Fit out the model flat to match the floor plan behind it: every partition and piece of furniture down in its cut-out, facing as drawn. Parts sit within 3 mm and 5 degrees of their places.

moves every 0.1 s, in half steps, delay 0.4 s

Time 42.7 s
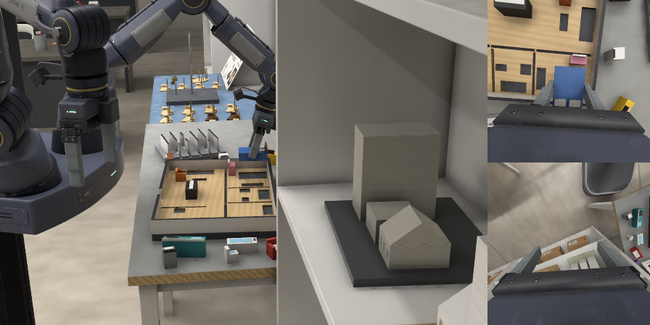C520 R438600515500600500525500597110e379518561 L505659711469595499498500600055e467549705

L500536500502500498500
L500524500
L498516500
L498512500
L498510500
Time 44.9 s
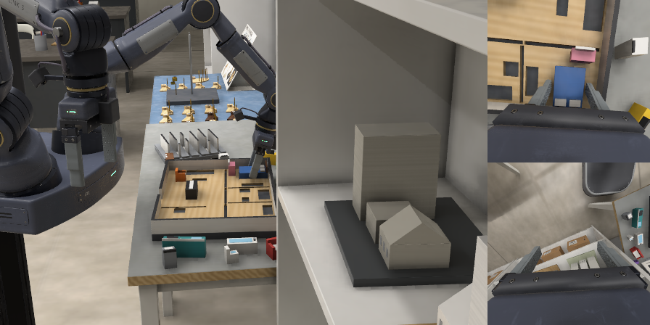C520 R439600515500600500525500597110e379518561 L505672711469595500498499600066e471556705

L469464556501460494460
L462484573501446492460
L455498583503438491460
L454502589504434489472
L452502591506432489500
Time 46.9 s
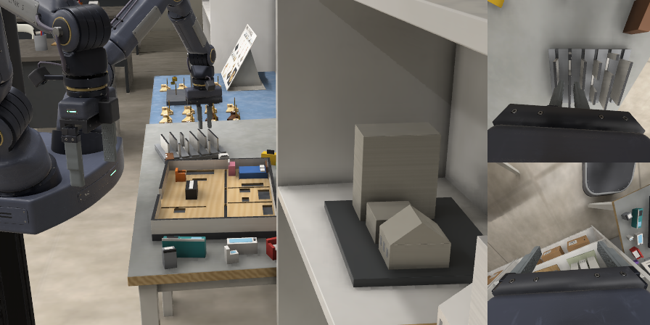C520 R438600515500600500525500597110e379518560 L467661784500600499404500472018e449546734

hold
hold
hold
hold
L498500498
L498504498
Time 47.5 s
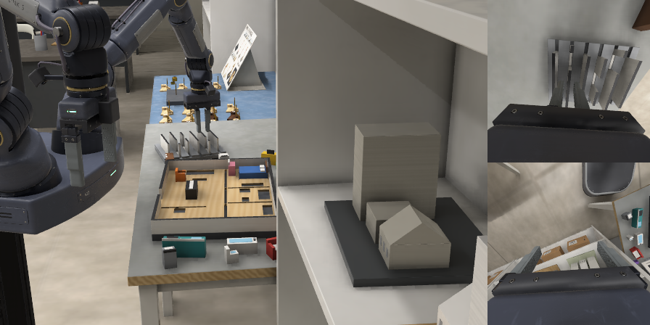C520 R439600515500600500525500597110e379518561 L467664785501600500405501470018e450548735

L498516498
L498526500500500502500
L498534500
L500536500
L498530500
L498518498
L498506498
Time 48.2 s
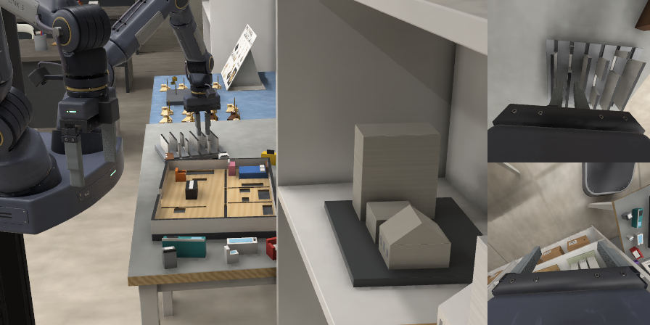C520 R438600515500600500525500597110e379518561 L467668785500600500405500470018e451551737

hold
hold
L498498500500500500482
hold
hold
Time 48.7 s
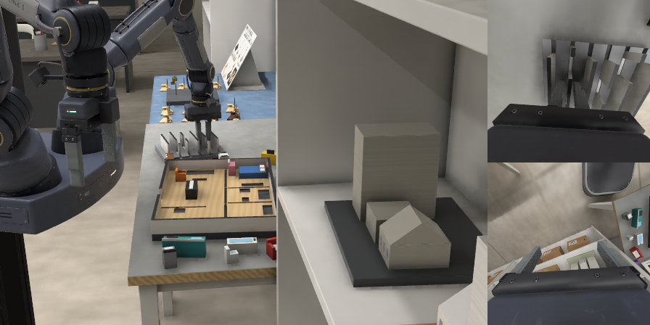C520 R438600515500600500525500597110e379518561 L467674785500600500405500470018e453554738

hold
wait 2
L498494498
L498482498
L500462500
L500438500
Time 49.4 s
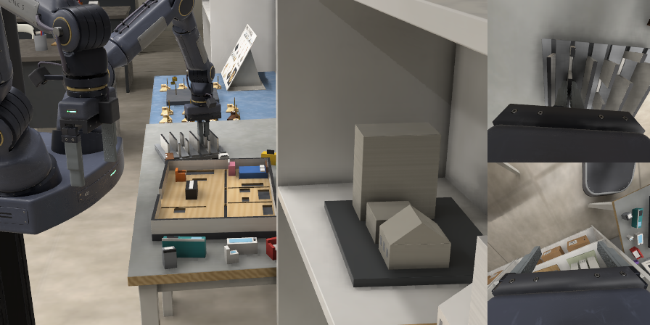C520 R439600515500600500525500597110e379518561 L467674785500600500405500470005e453554738

L500424490
L502424477500502500500
L508442452500504500500
L516464424500508500500
L522482403500510500500
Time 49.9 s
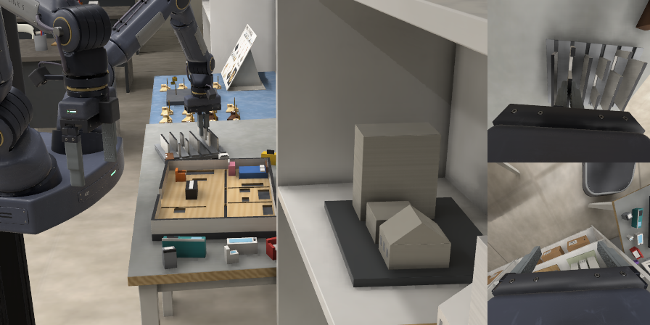C520 R439600515500600500525500597110e379518561 L467663785500600500405500470005e450546734

L526492390500512500500
L525496384498512500500
L525496384498512500500
L526496386500512500500
L526496386500512500500
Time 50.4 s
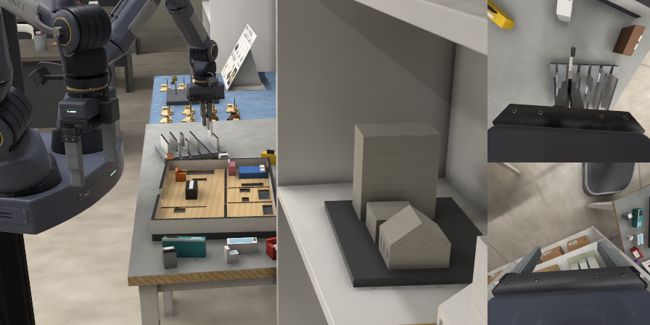C520 R439600515500600500525500597110e380518561 L472654765500600501403500477005e446535722

L526496386500512500500
L526496386498512500500
L526498386498512500500
L525500392500512500500
L522508403500510500500
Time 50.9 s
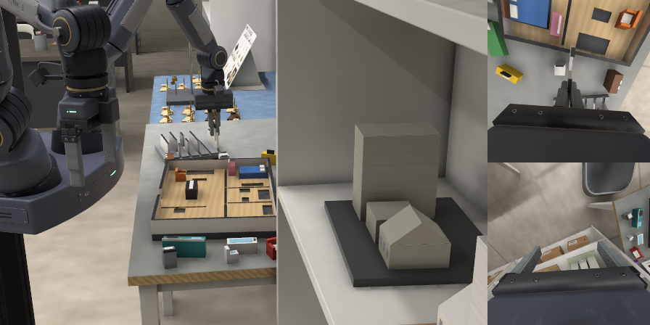C520 R438600515500600500525500597110e379518561 L479653734500600501401500488005e446529707

L516518426500508500500
L507522456
L503520479498502498500
L499514496
hold
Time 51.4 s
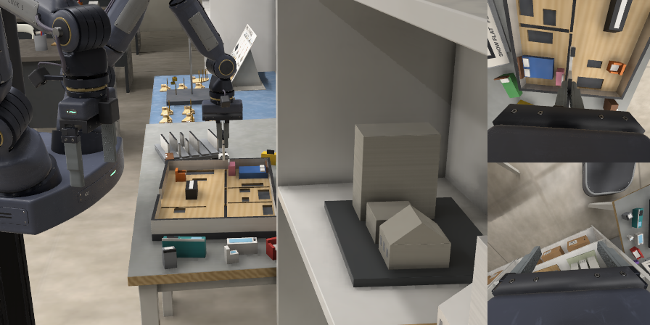C520 R438600515500600500525500597110e379518561 L486655708499600501400499497005e450529693

L498500502500500500500
hold
hold
L500504502
L500514502
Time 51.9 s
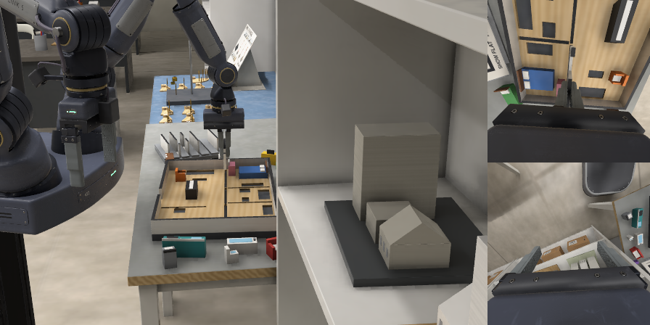C520 R438600515500600500525500597110e379518561 L486658706500600500400500498005e452530692

L498534500
L498550500
L498548502
L498536502
L498524500
L498516500
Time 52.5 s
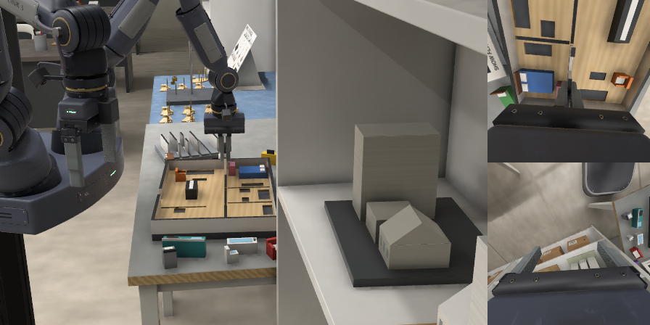C520 R438600515500600500525500597110e379518561 L486663706500600500400500498005e455533693

L498512500
L500510500
hold
L498502502
hold
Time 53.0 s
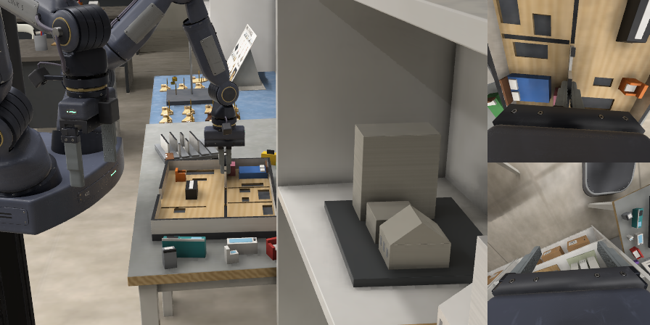C520 R438600515500600500525500597110e379518561 L486672706500600500400500498005e461540694

hold
L498502500
L498504500500500500514
L498504500500500500511
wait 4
L498496500
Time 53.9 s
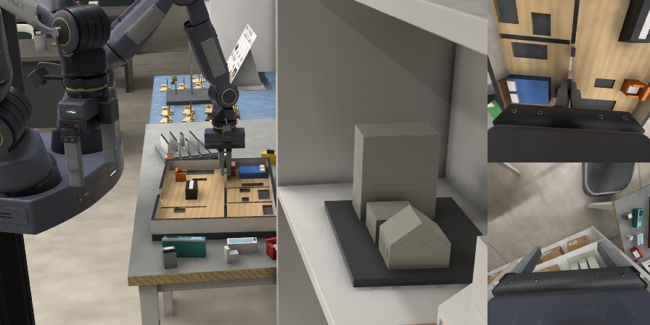C520 R438600515500600500525500597110e379518561 L486673706500600500400500498005e462540695

L498486500
L498470500
L496448503
L495434509
L485438529500496500500
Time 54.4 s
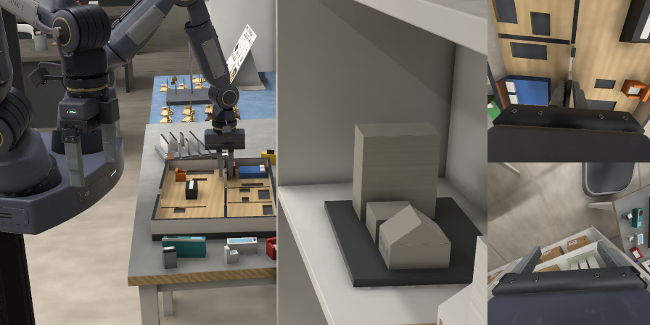C520 R438600515500600500525500597110e379518561 L486673706500600500400500498016e462541695

L474452553500494500503
L462474577500490500500
L453492597500488500500
L449500606500488500500
L447502608500488500500
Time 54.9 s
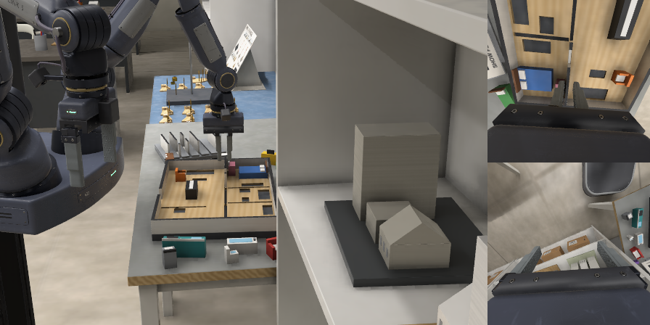C520 R438600515500600500525500597110e379518561 L484659710500600500400500496016e451530696

L447502610500486500500
L447502610500486500500
L447502608500488500500
L449502606502488500500
L448502604502486500500
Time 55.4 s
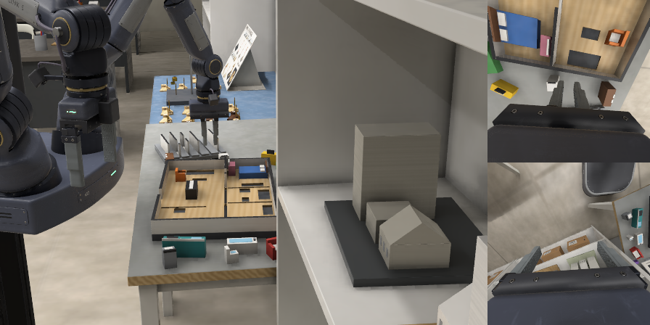C520 R438600515500600500525500597110e379518561 L472658736500600500401500486019e445530713

L451506597500488500500
L459516582500490500500
L471524560500494500500
L485524531500496500500
L494518511
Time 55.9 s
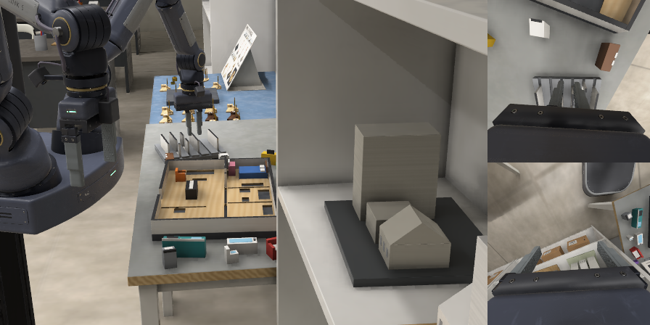C520 R438600515500600500525500597110e379518560 L459658763500600500403500474019e441534727

L496510501
L498502500502500500500
hold
hold
L496500499
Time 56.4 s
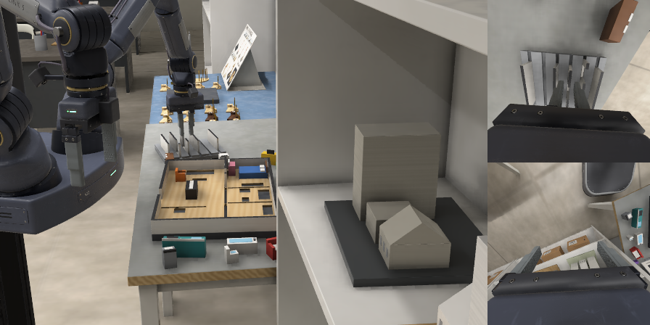C520 R439600515500600500525500597110e380518560 L454664774500600499405500470019e443540733

L496504499
L498516498
L498526498
L498534498
L498536500
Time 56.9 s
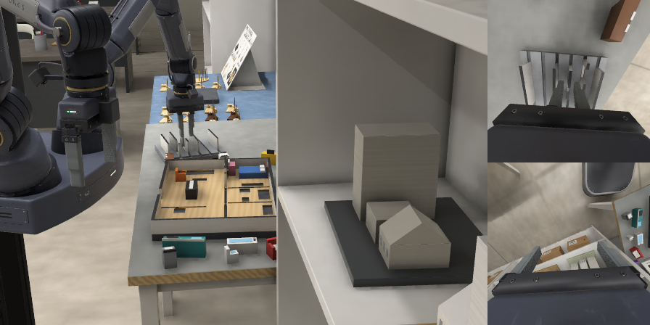C520 R439600515500600500525500597110e380518561 L454664774500600500405500470019e443540733

L498530500
L498520500
hold
L496502499
hold
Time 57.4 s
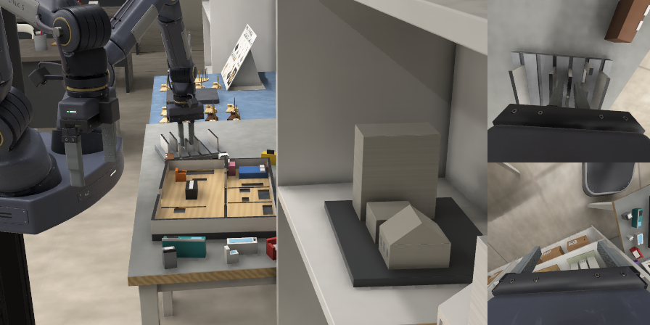C520 R439600515500600500525500597110e380518561 L454673774500600500405500470019e445545737

L498498498500500500481
L500498500
hold
hold
hold
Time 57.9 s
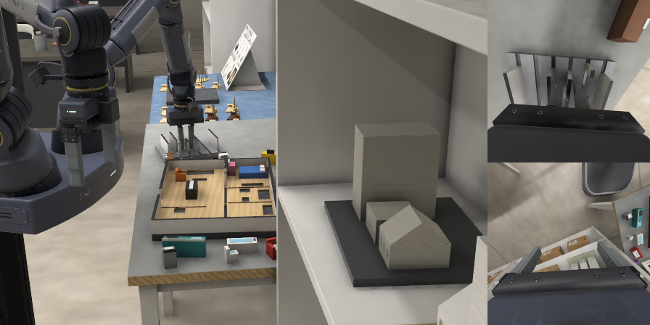C520 R438600515500600500525500597110e379518561 L454674774500600500405500470019e446546738

hold
hold
L498488500
L498476498
L498452498
L498434498
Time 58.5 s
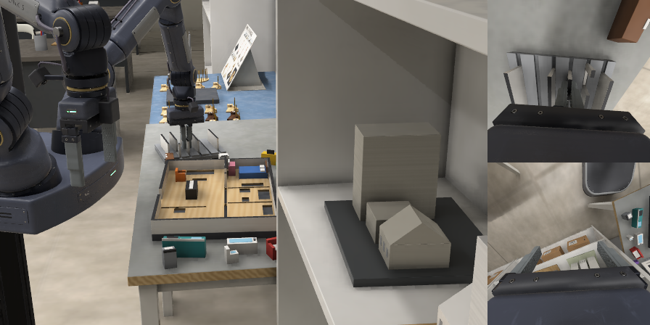C520 R439600515500600500525500597110e380518561 L454674774500600500405500470005e446546738

L502426489
L508432472
L513452445500504500500
L521470421500506500500
L527486404500508500500
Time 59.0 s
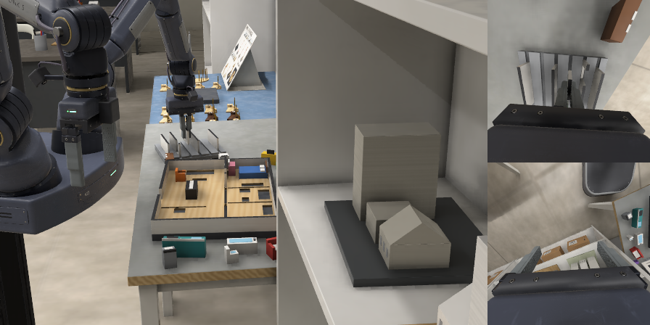C520 R438600515500600500525500597110e379518561 L454661773500600500405500470005e441537731

L529494396500508500500
L532498389500508500500
L531498393498508500500
L531498392498510500500
L531496392500510500500
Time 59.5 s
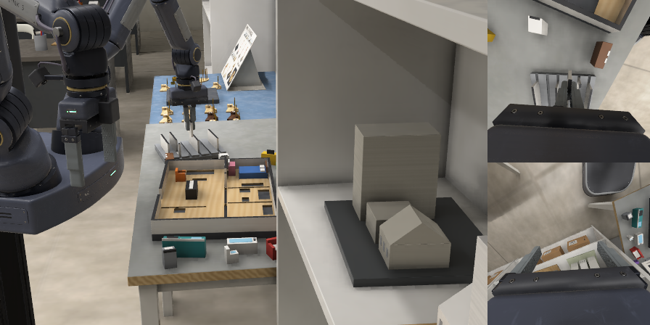C520 R439600515500600500525500597110e380518561 L460654752500600501403501475005e438528719

L531496392500508500500
L533498391498508500500
L532498389498508500500
L532498389500508500500
L532496389500508500500
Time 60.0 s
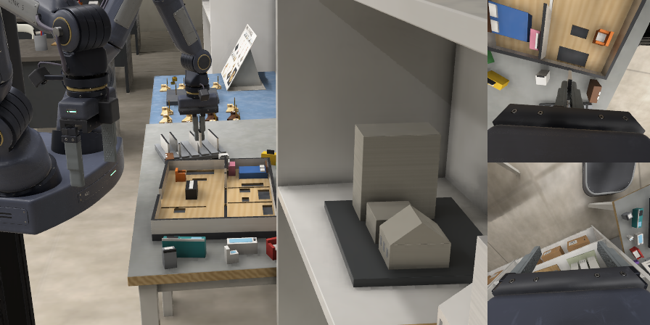C520 R438600515500600500525500597110e379518561 L469654724500600501402500483005e440524704

L531498393498510500500
L531498393498510498500
L531498393498508498500
L530500398500508500500
L529504404500508500500
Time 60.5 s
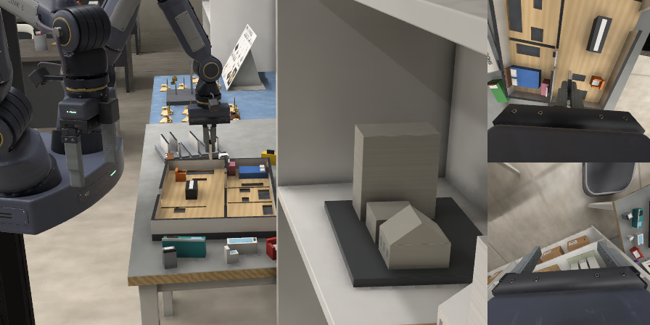C520 R438600515500600500525500597110e379518561 L478653695499600501400499490005e444525686

L522512423
L514520449498504498500
L508522474
L503518493
L500508500
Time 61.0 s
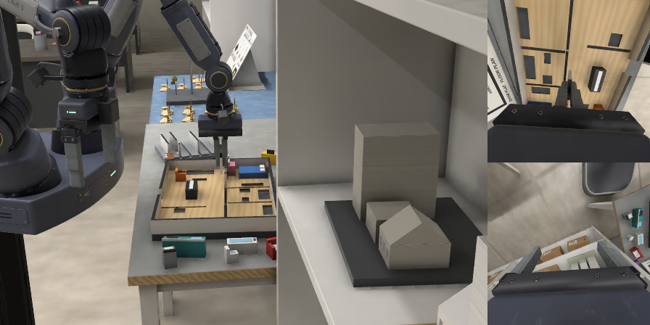C520 R438600515500600500525500597110e379518561 L485654671500600501400500497005e445527672

L498502502500500500500
hold
hold
hold
hold
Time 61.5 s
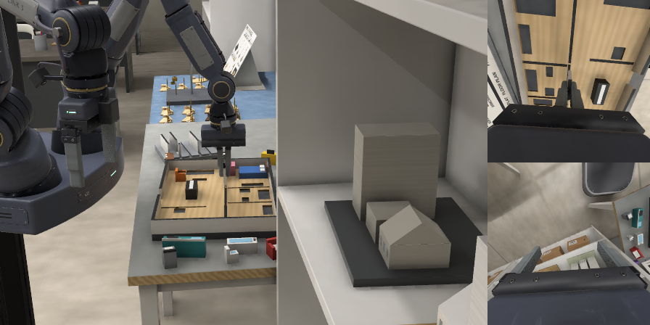C520 R438600515500600500525500597110e379518561 L487658666500600500400500498005e448531667

hold
L499500504
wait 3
L500504502
L500514502
L498534502
L498548502
L498548502
